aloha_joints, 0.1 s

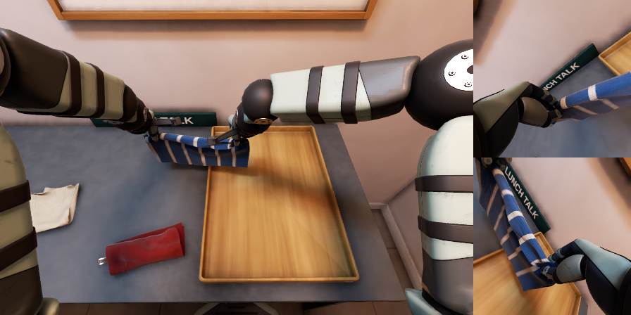R joints 124 8 58 99 51 7 -11, 536 0 188, 0 0 -100, 98 21 0, 0, tips 14 33 104, 17 47 106, 4 46 104, -11 42 103. L joints 146 -2 2 110 13 0 18, 554 229 188, 1 0 -100, -95 -33 -1, 1, tips 13 -32 104, 18 -47 105, 3 -46 105, -11 -43 103. Torso joints 775. Base. Head 0 53. Camera 127 0 652, 61 0 -80, 0 -100 0
[2.539, -0.027, 0.041, 1.919, 0.223, 0.001, 0.311, 0.01, 0.013, -0.032, 0.104, 0.018, -0.047, 0.105, 0.003, -0.046, 0.105, -0.011, -0.043, 0.103, 2.168, 0.146, 1.018, 1.726, 0.895, 0.118, -0.193, 0.01, 0.014, 0.033, 0.104, 0.017, 0.047, 0.106, 0.004, 0.046, 0.104, -0.011, 0.042, 0.103, 0.775, 0.000, 0.000, 0.000, -0.001, 0.918]

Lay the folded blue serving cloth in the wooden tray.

[2.530, -0.038, 0.052, 1.905, 0.224, 0.004, 0.315, 0.00, 0.015, -0.054, 0.094, 0.017, -0.035, 0.100, 0.004, -0.040, 0.102, -0.010, -0.042, 0.102, 2.166, 0.163, 1.006, 1.725, 0.885, 0.126, -0.211, 0.00, 0.015, 0.054, 0.095, 0.016, 0.033, 0.100, 0.004, 0.041, 0.102, -0.010, 0.041, 0.102, 0.775, 0.000, 0.000, 0.000, -0.002, 0.918]
